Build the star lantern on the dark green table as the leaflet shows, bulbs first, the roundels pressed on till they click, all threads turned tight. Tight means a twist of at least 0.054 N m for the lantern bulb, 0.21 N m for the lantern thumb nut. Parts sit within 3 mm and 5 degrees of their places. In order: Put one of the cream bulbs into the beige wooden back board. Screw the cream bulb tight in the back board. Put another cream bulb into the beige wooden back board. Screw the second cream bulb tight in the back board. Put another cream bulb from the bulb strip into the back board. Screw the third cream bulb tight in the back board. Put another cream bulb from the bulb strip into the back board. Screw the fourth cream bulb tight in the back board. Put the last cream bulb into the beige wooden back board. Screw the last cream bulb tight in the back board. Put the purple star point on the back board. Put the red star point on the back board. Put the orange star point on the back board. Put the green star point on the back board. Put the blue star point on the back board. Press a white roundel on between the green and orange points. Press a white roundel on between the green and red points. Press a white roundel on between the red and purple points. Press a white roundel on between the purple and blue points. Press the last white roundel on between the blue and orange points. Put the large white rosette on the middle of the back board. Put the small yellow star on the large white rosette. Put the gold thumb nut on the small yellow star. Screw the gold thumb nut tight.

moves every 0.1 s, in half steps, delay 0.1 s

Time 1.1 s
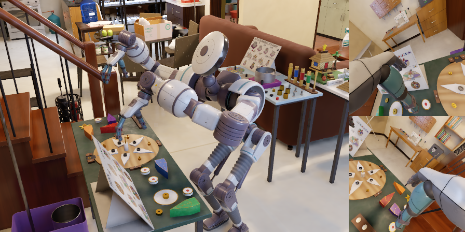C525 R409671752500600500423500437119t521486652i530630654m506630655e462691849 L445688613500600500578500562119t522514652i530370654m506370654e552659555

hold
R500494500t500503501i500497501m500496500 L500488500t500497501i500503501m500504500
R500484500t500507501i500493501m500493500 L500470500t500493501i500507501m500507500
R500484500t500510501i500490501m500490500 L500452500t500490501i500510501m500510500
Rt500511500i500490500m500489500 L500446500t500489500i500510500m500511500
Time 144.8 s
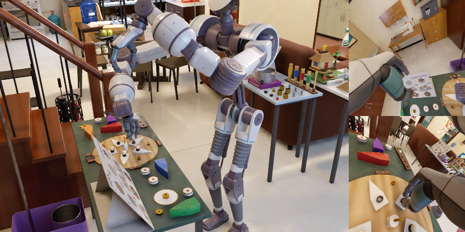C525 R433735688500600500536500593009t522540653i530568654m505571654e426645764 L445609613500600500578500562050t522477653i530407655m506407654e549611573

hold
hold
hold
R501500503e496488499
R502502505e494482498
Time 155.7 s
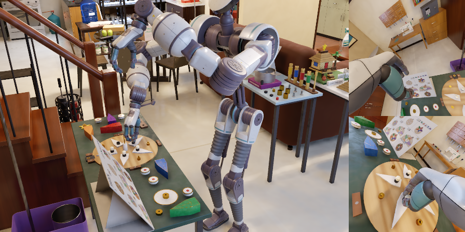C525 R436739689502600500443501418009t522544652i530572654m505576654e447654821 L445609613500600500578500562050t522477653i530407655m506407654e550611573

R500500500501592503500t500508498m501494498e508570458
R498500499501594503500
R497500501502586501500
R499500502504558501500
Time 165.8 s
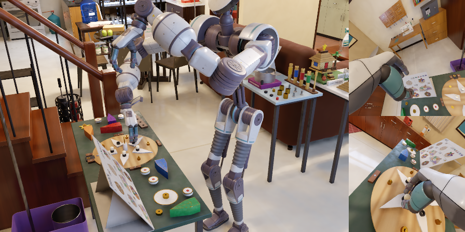C525 R435740690499600500531500405021t522538653i530579654m505580655e440644816 L445609613500600500578500562050t522477653i530407655m506407654e549611573

R497500501501428498500
R496498499500422500500e475512438
R498502499502408501500
R497500497504394501500m501500499
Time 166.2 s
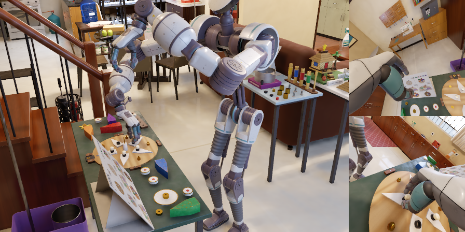C525 R434740690499600499578500438022t522537653i530579654m505580655e435646804 L445609613500600500578500562050t522477653i530407655m506407654e549611573

R498500495504386500500e468518386
R496498494504386501500
R496498494504386501500t500499500e476504387
R499500497504386501500
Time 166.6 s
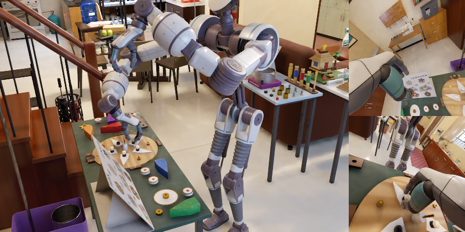C525 R433740690500600498599500516022t522537653i530579654m506580654e430650783 L445609613500600500578500562050t522477653i530407655m506407654e550611573

R498498495504386501500e483492403
R498500495505388504500
R500498494505402504500i500501500
R502498494503420503500e493486452
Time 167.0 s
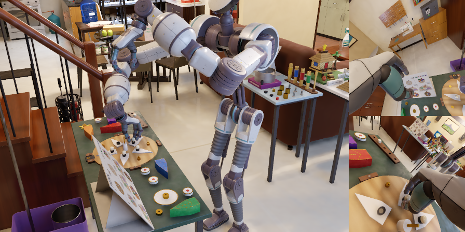C525 R433740689501600499559501581023t522537653i530579654m506580654e427648767 L445609613500600500578500562050t522477653i530407655m506407654e549611573

R501498498504446501500
R500500500504470501500e494480478
R500500500
hold
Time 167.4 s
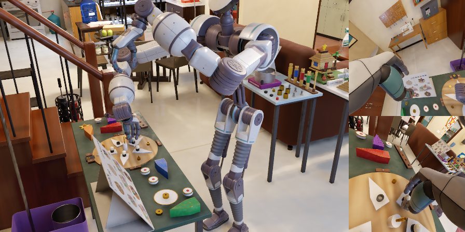C525 R433739689500600500536500593023t522537653i530580654m506580654e426645762 L445609613500600500578500562050t522477653i530407655m506407654e549611573

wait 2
R500500500m500499500
Rt500503500i500496500m500496500
R499502497500502500500
R498502499500506500500m500495500
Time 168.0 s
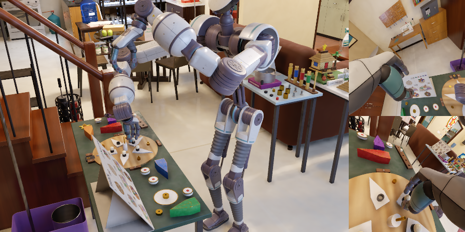C525 R433739689500600500536500593020t522538653i530578654m506577654e426645762 L445609613500600500578500562050t522477653i530407655m506407654e549611573

R500500500500516500500t499503500i500496500m499500500
R499500502500530500500t499502501m500501500
R499500502498552499500t500503501i500496501m500501500
R499502502498574499500t500503500i500501500e504508538
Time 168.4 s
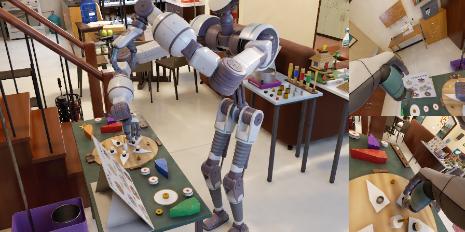C525 R433740689500600501551500586015t521541653i530575655m506577655e427646765 L445609613500600500578500562050t522477653i530407655m506407654e549611573

R500502504498592499500t500505500
R500500504498606499500t500503499i500496499m500499499
R502502505499614497500t501506498i500492498m500497498e513504591
R502502505497616497500t501510496i500489497m500495498
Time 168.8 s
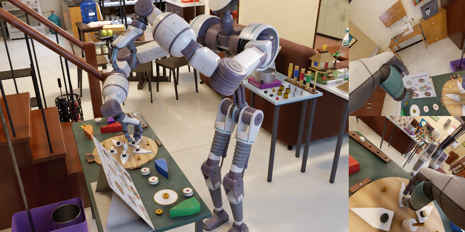C525 R433740689499600501595501532013t521543653i530574655m506578655e428648779 L445609613500600500578500562050t522477653i530407655m506407654e549611573

R503500503496614499500t502511497
R503500503496614500500e528486614
R504500501496610500500
R502500501494606500500
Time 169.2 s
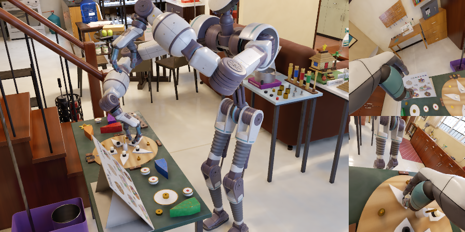C525 R434740690499600502587502450010t521544653i531572654m505577654e434646801 L445609613500600500578500562050t522477653i530407655m506407654e550611573

R502500501494590500500e527474579
R500500500496572500500
R499500497496560500500
R500500500496558500500
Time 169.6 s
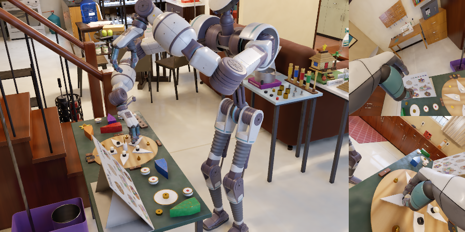C525 R435740690500600502541501409010t521544653i531572654m505576654e438641813 L445609613500600500578500562050t522477653i530407655m506407654e550611573

R501500498497556501500e517500533
R501500498497554501500e523520533
R501500498497552501500e527530530
R500500500497552501500
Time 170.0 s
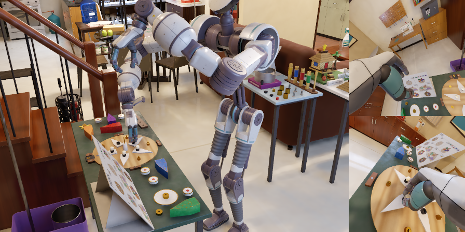C525 R435740690500600501501501400010t521544653i531572654m505576654e442644820 L445609613500600500578500562050t522477653i530407655m506407654e550611573

R498500499500556500500
R499500497500560500500
R499500497499562502500
R499500497499564502500
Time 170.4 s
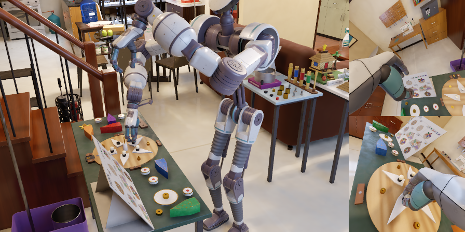C525 R435740689501600501460501408010t522544653i531572654m505576654e446651822 L445609613500600500578500562050t522477653i530407655m506407654e550611573

R499500497499576502500
R497500497499590502500e509568461
R497498497499592502500
R496498499502586501500
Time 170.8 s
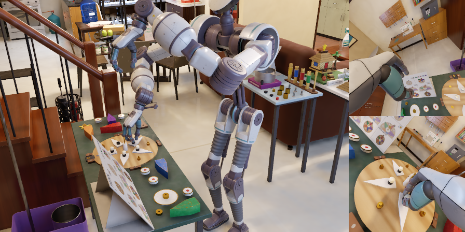C525 R435740689501600499415500447010t522543653i531572654m506575654e449665815 L445609613500600500578500562050t522477653i530407655m506407654e550611573

R496498499502562501500
R498498499504528501500
hold
Rt501512496
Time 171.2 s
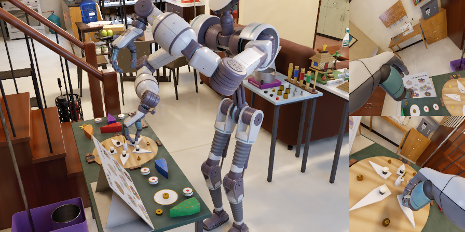C525 R435740688500600499402500481010t522543653i531572654m506575654e450673808 L445609613500600500578500562050t522477653i530407655m506407654e550611573

hold
Rt500505499i499497499m500499500
R499498502500498500500t500500501i500501500m500501500
R499498504500496500500t500499500
R501500503500494500500
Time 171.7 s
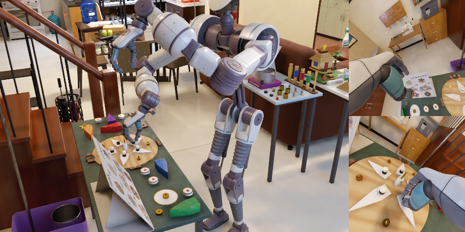C525 R435740688500600500402500480013t522541654i531573655m505575654e450673808 L445609613500600500578500562050t522477653i530407655m506407654e550611573

R501502503500486500500t499500499i500501500m500502500
R504502501500474500500t499500499i500502500m500502500e492472520
R504502501501452498500t499495499i500506500m500505500
R503502503501428498500i499507499
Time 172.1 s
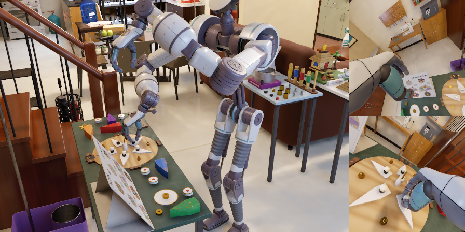C525 R435740688499600500406499467016t522540653i531575655m505577654e449667812 L445609613500600500578500562050t522477653i530407655m506407654e549611573

R502500505500416500500i499505500m500502501
R502500505498412499500t500499500i499501500
R503500503499414497500
R499498502497426497500
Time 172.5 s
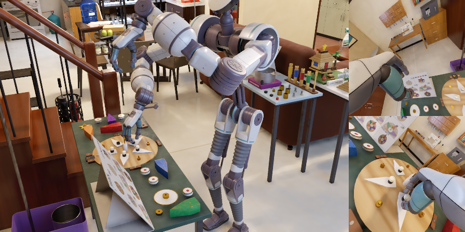C525 R435741689499600501441500419024t522536653i530580654m505580655e447654821 L445609613500600500578500562050t522477653i530407655m506407654e550611573

R500498500497436497500e483450506
R499500502499442497500
R499498502498444499500
R499498502499446497500e481466484
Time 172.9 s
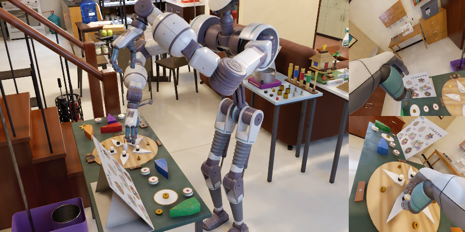C525 R435741690499600501483501401024t522536653i530580654m505580655e443646821 L445609613500600500578500562050t522477653i530407655m506407654e549611573

R497498501499448497500
R496498500499448497500
R499502502499446497500
R496500499498442499500
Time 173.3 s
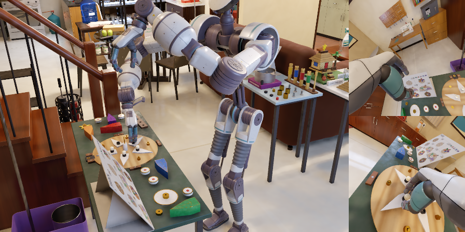C525 R435740690499600501522501402024t522536653i530580654m505580655e440643816 L445609613500600500578500562050t522477653i530407655m506407654e550611574

R496498499500434500500e477506454
R497498497501428498500
R495498496501416498500
R495500496500400500500e471520411
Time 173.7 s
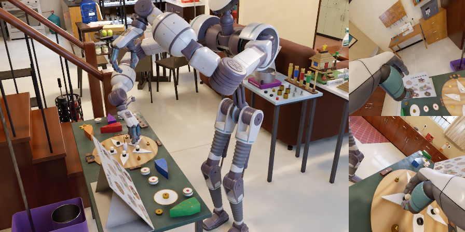C525 R434740690499600500566500425024t522536653i530580654m505580655e436646806 L445609613500600500578500562050t522477653i530407655m506407654e549611573

R495498496502390501500
R496498494502388501500e468512386
R496500494504388500500
R497500492504388501500e478502388
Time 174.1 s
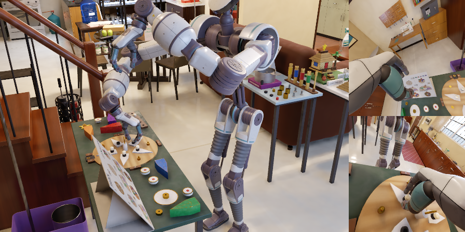C525 R434740690500600498600500496024t522536653i530580654m505580655e430649785 L445609613500600500578500562050t522477653i530407655m506407654e549611573

R497498492504386501500
R498496493504386501500e487488409
R500500494504396501500
R500498494503412503500
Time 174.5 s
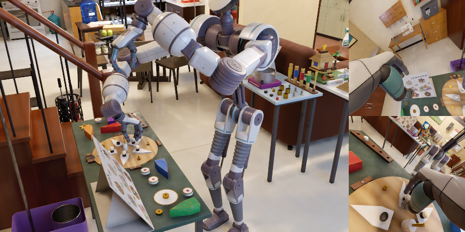C525 R433740689501600499571500571024t522536653i530580654m505580655e427647767 L445609613500600500578500562050t522477653i530407655m506407654e550611573

R502500494501434503500
R501500498502460501500
R503500499502482501500
R500500500502494501500
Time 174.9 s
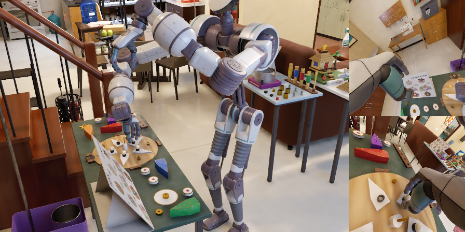C525 R433740689500600500537500593024t522536653i530580654m505580655e427646763 L445609613500600500578500562050t522477653i530407655m506407654e550611573

R500500500500498500500
hold
hold
R501502498t500503500i500497500m500496499
R501502498500502500500t500504500i500496500m500494499
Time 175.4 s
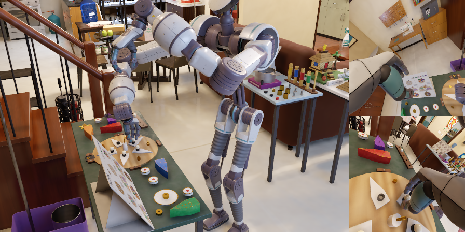C525 R433740689500600500535500594024t522536653i530580654m505580655e427646762 L445609613500600500578500562050t522477653i530407655m506407654e550611573

R502502501500504500500i500496500m500495500
R500500500500506500500t499503500i500496500m500499500e497494501
R500500500500516500500t499503500i500496500m500501500
R499500502500530500500t500503500i500498500
